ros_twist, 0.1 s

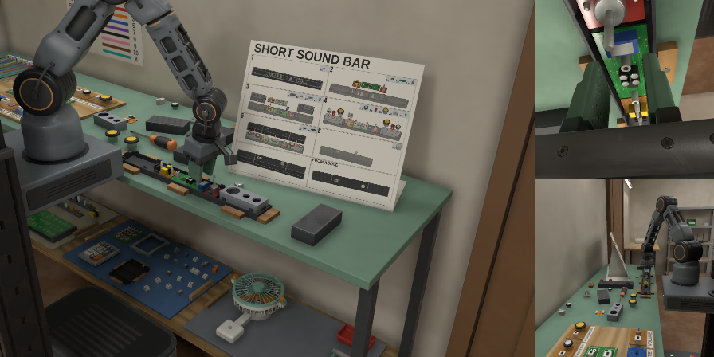R 279 -284 55, -1 18 -98, -100 -2 0, 32. Base. Camera -631 -1153 695, 72 52 -46, 60 -80 4

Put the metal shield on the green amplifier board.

twist: {linear: {x: 0.000, y: 0.000, z: 0.000}, angular: {x: 0.00, y: 0.00, z: 0.00}}
gripper: {position: 0.032}
cmd_vel: {linear: {x: 0.000, y: 0.000}, angular: {z: 0.00}}
